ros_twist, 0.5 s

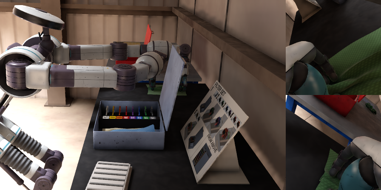R 744 370 870, 0 1 -100, -1 100 1, 30, tips 22 37 152, 30 85 154, 6 88 154. L 935 364 869, 0 -1 -100, 2 100 -1, 30, tips 22 -35 151, 30 -85 154, 6 -87 153. Base. Camera 593 -1654 1535, 4 94 -34, 100 -3 3

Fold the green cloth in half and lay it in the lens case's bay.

right_twist: {linear: {x: 0.000, y: 0.000, z: -0.002}, angular: {x: 0.00, y: 0.00, z: 0.00}}
right_gripper: {position: 0.018}
right_thumb: {thumb_x: 0.000, thumb_y: 0.007, thumb_z: -0.001}
right_index: {index_x: 0.000, index_y: -0.007, index_z: -0.002}
right_middle: {middle_x: 0.000, middle_y: -0.006, middle_z: -0.002}
left_twist: {linear: {x: 0.001, y: -0.001, z: 0.000}, angular: {x: 0.00, y: 0.00, z: 0.00}}
left_gripper: {position: 0.020}
left_thumb: {thumb_x: 0.000, thumb_y: -0.007, thumb_z: 0.001}
left_index: {index_x: 0.000, index_y: 0.009, index_z: 0.000}
left_middle: {middle_x: 0.000, middle_y: 0.008, middle_z: 0.000}
cmd_vel: {linear: {x: 0.000, y: 0.000}, angular: {z: 0.000}}
